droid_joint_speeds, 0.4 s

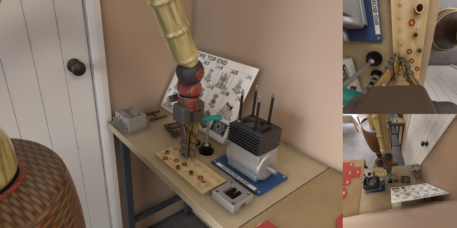R joints 7 33 37 83 0 27 98, 606 -68 37, 0 0 -100, -97 25 0, 10. Torso joints 265. Base. Camera -58 -507 562, 71 54 -44, 61 -79 0

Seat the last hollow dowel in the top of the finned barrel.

[0.00, -0.27, -0.08, 0.14, 0.00, 0.20, 0.00, 1.00, 0.000, 0.000, 0.000, 0.000]
